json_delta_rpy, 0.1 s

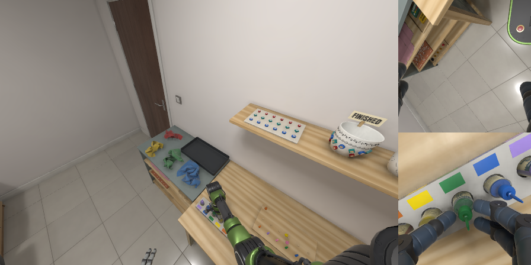R 445 -122 863, 9 4 -100, 91 40 10, 19, tips 0 -19 145, 12 18 146, -12 18 146. L 167 212 1011, 48 -5 -88, -87 8 -48, 126, tips 0 75 145, 12 -74 147, -12 -74 147. Base. Camera 116 -3 1845, 76 -3 -65, -4 -100 0

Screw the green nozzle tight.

{"right": {"position": {"x": 0.9, "y": 0.5, "z": 0.1}, "rotation": {"roll": 0.0, "pitch": -0.4, "yaw": 11.7}}}
